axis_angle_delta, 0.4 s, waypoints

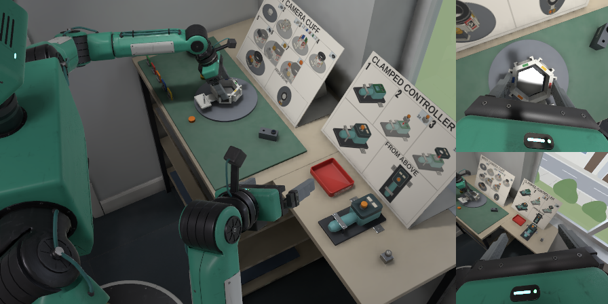R 498 -174 1315, 70 54 -48, 72 -56 42, 110. L 559 535 928, 36 -12 -92, -31 -95 0, 83. Base. Camera 310 -667 2023, 13 64 -76, 97 -25 -4

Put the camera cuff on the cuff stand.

right position: 0.0 0.0 0.0; rotation: 1.00 -0.04 0.02 0.1
left position: -0.2 0.2 -0.6; rotation: 0.50 0.55 0.67 0.1; gripper: 7.0
